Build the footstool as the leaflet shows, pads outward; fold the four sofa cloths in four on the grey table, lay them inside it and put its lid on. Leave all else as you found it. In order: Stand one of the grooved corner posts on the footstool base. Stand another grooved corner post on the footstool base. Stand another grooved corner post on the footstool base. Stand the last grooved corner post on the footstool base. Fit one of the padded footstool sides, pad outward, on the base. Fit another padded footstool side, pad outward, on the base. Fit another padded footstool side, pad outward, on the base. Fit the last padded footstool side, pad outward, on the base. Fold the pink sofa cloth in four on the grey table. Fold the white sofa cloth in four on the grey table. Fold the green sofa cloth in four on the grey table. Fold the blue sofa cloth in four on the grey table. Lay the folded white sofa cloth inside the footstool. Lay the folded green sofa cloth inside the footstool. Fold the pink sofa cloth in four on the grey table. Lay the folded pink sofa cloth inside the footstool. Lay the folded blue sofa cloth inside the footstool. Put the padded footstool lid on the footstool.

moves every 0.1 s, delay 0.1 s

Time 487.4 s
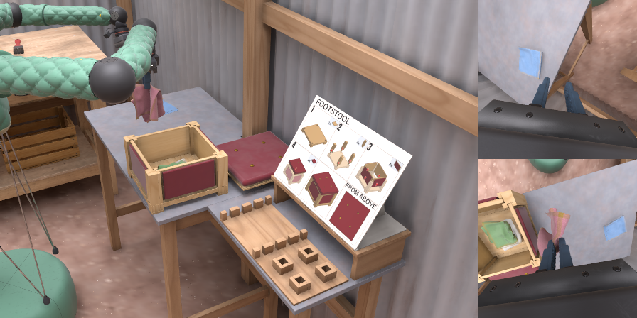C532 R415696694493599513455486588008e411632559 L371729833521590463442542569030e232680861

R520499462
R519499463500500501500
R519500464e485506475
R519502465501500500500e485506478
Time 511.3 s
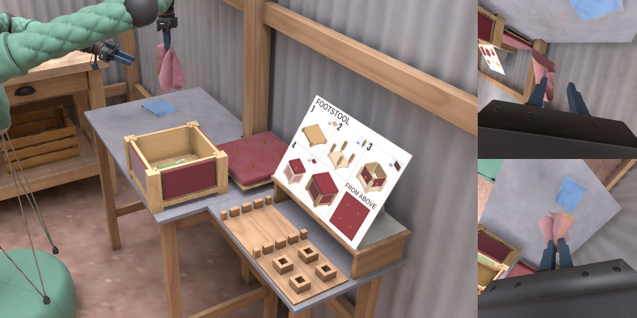C532 R425685774500600501516499599008e419608648 L385707786593532485516501599039e225693857

R502493500 L503495492500503494500e502518494
R501494500500502499500 L502495494500502496500e502514495
hold
R500497498 L500499497
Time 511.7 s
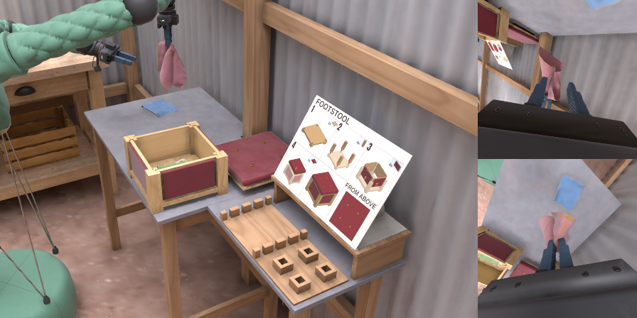C532 R426684775501600500519500598008e419607649 L387706784595527481519500598039e225698855

hold
hold
hold
hold
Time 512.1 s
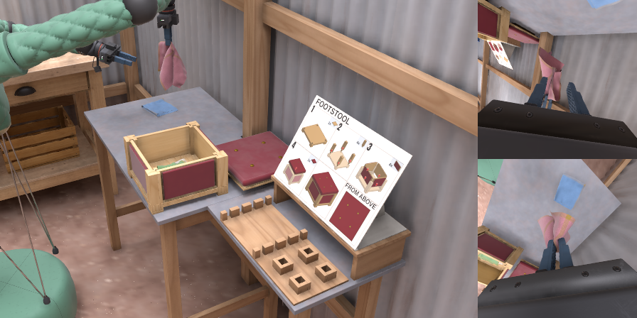C532 R426683775501600500519500598008e419607649 L387706783595527481519500598039e225699855

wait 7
L503498497
L506498496501500501497e512509497
L511498494501499502500e519515494
L515498493501499503494e524518493
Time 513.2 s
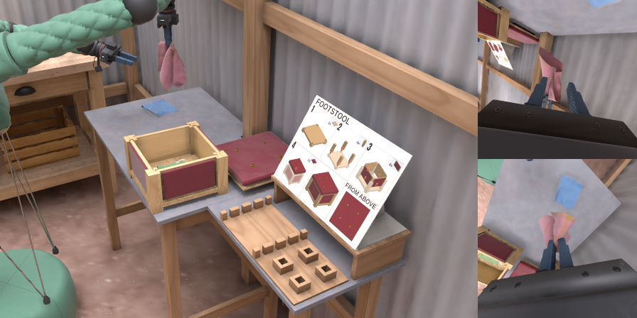C532 R426683775501600500519500598008e419607649 L389706783594528482519500598036e228702853

L519498491501499504500
L522497489501498505496
L524496489501498506500
L523498490501498505496
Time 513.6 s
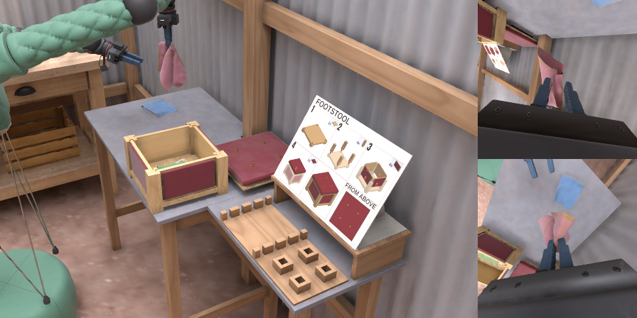C532 R426683775501600500519500598008e419607649 L398705779593534484517500599027e242706852

L523499490501498504500
L523501491501498504500
L523503492e531503493
L523506494
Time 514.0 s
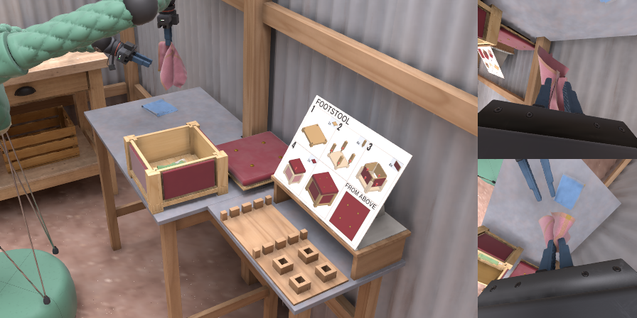C532 R426683775501600500519500598008e419607649 L408706776591540487515500599023e255708849

L520507495
L516506496
L512504497
L508502497
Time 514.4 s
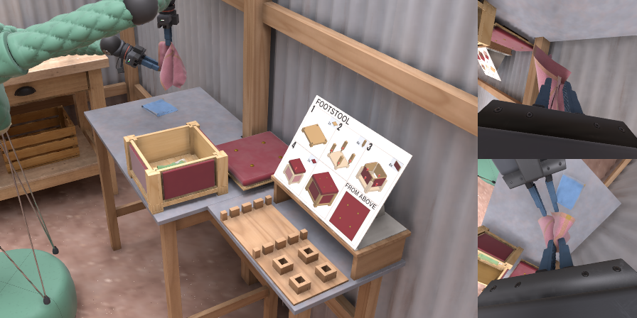C532 R426683775501600500519500598008e419606649 L416709775591540487514500599023e261711846

hold
L500499499500500500497
L499499499500500500490
L500499498500500500490
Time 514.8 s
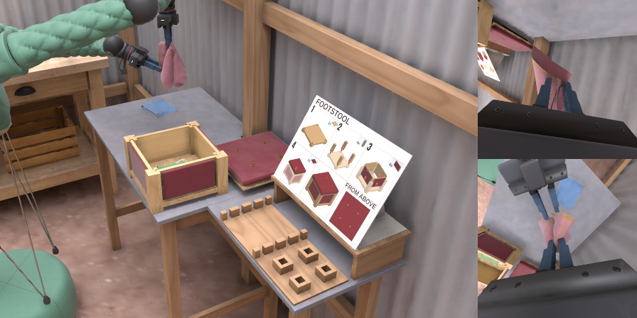C532 R426683775501600500519500598008e419606649 L418710775591540487515500599013e262711846

L500498498500500500493
L500498499500500500494
L499498499500500500495
hold
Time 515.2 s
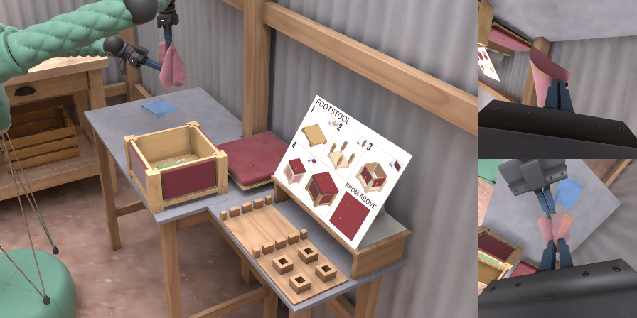C532 R426683775501600500519500598008e419607649 L418710775591540487515500599001e262711846

hold
hold
hold
L500499498
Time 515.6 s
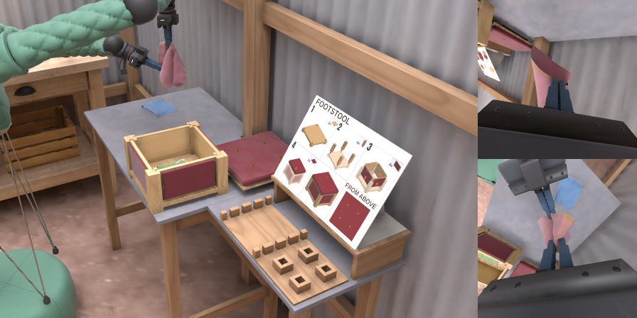C532 R426683775501600500519500598008e419606649 L418710775591540487515500599001e262711846

hold
hold
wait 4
R499495498 L499494499
R499490498 L499488499
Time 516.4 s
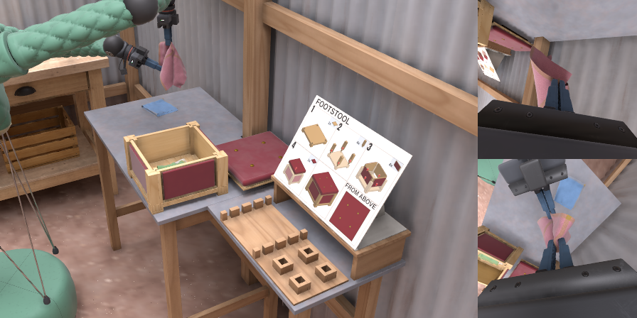C532 R426683775501600500519500598008e419606649 L418710774591540487515500599001e262711846

R500482498 L499479498
R500477497 L500473498e511485505
R500473497 L500468498
R500472497e496493506 L500467498
